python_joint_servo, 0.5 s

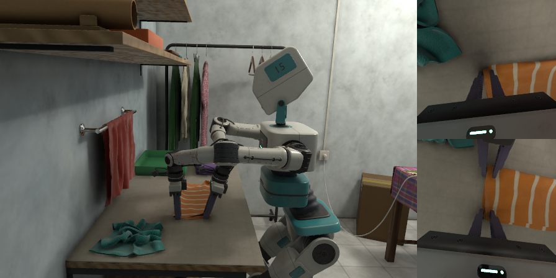R joints 101 -15 -107 87 -95 77 101, 394 128 737, 29 -5 -96, 1 -100 6, 19. L joints 100 26 -113 80 -72 74 51, 516 138 734, -7 -5 -100, 4 -100 5, 20. Torso joints 202. Base. Camera 397 1457 1349, 0 -98 -20, -100 0 3
right.servo_j([1.760, -0.257, -1.868, 1.518, -1.650, 1.347, 1.770])
right.gripper.move(0.019)
left.servo_j([1.748, 0.458, -1.966, 1.396, -1.261, 1.296, 0.885])
left.gripper.move(0.020)
torso.move(0.202)
base.move(0.000, 0.000, 0.000)

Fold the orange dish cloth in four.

right.servo_j([1.762, -0.235, -1.877, 1.550, -1.660, 1.339, 1.780])
right.gripper.move(0.007)
left.servo_j([1.738, 0.439, -1.962, 1.383, -1.260, 1.289, 0.894])
left.gripper.move(0.007)
